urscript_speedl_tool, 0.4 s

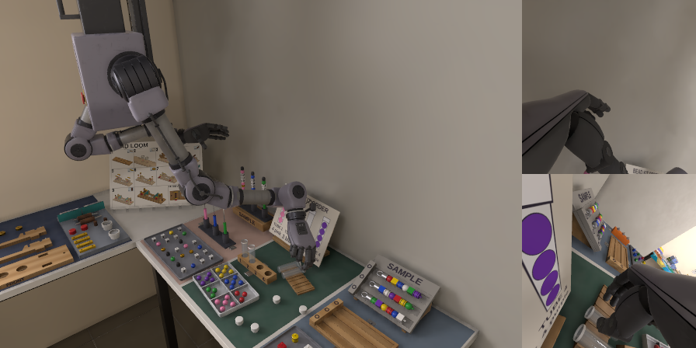R 108 747 970, -17 98 -5, 38 2 -92, 28, tips 15 26 124, 22 69 125, 5 68 125, -11 40 66, -27 38 60. L -196 456 1387, 75 22 -62, -65 37 -66, 96, tips 15 12 123, 26 -105 124, 5 -106 125, -16 -106 121, -40 -102 103. Base. Camera 1560, -1 41 91, 100 3 0

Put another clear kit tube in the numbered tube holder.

speedl(in_tool([0.006, 0.001, 0.017, 0.00, 0.00, 0.01]), a=5) # right
rq_move(182) # right
set_thumb([0.000, 0.000, 0.000]) # right
set_index([0.000, 0.000, 0.000]) # right
set_middle([0.000, 0.000, 0.000]) # right
set_ring([0.000, 0.000, 0.000]) # right
set_little([0.000, 0.000, 0.000]) # right
speedl(in_tool([0.000, 0.000, 0.000, 0.00, 0.00, 0.00]), a=5) # left
rq_move(0) # left
set_thumb([0.000, 0.000, 0.000]) # left
set_index([0.000, 0.000, 0.000]) # left
set_middle([0.000, 0.000, 0.000]) # left
set_ring([0.000, 0.000, 0.000]) # left
set_little([0.000, 0.000, 0.000]) # left
set_base([0.000, 0.000, 0.000])
